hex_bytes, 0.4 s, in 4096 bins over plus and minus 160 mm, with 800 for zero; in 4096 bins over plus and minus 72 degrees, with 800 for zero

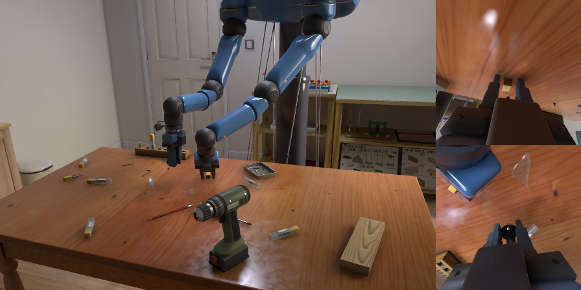R -188 528 1347, -4 100 -4, -46 -5 -89, 30. L -61 599 1373, -1 87 50, -100 0 -2, 34. Base. Camera 1367, -1 32 95, 100 3 0

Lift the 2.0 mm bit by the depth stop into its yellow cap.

8018057FC800800800C808007FA7FA800800800FFF800800800
